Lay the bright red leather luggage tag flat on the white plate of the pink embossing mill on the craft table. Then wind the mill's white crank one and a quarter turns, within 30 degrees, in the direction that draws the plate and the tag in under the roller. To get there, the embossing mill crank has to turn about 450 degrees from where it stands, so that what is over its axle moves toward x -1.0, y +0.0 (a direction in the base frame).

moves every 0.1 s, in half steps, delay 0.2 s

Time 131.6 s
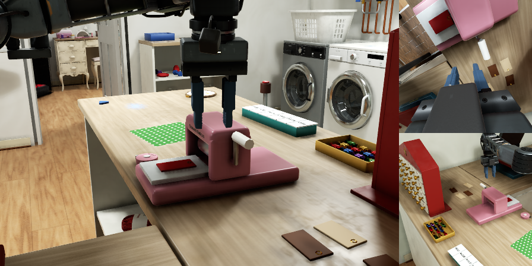C517 R509545406499600506599500517036e486489489

R545506517500476497500
R523522510500488497500
R508520503
R502508501
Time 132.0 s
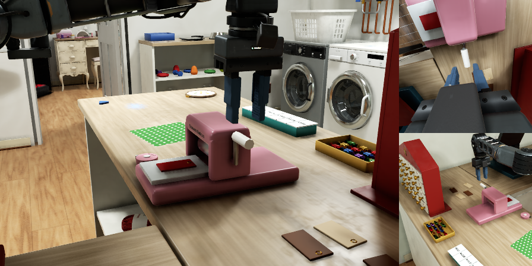C517 R520546410498600505594500535036e486491489

R497500500500500500500
hold
hold
hold
R496508499
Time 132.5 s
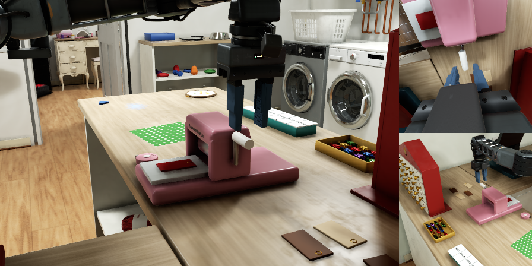C517 R520548411498600505593500536036e486492490

R496518499
R494528501
R494532501
R497526500
